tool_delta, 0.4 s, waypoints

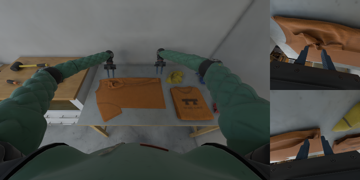R 266 684 741, 0 82 -57, 100 0 -1, 36. L -251 670 677, 0 82 -57, 100 0 0, 39. Base. Head 0 53. Camera 1554, 0 80 60, 100 0 0

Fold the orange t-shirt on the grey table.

R495504554500500500500 L500507566500500500500 B500500500 E500500
